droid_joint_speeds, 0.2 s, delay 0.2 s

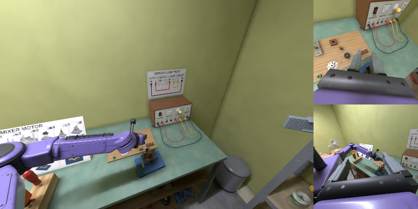R joints 141 101 83 128 146 69 -58, 322 -211 1365, 21 98 -7, 98 -21 1, 94. L joints 102 62 70 123 22 66 60, 582 206 1017, 78 -7 -63, -6 -100 3, 28. Torso joints 770. Base. Camera 139 20 1511, 85 19 -50, 22 -98 0

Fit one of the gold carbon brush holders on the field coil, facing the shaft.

[0.00, 0.01, 0.00, 0.00, 0.00, 0.00, 0.00, 0.00, -0.12, -0.30, -0.03, -0.53, 0.06, 0.31, 0.26, 0.70, 0.000, 0.000, 0.000, 0.00]
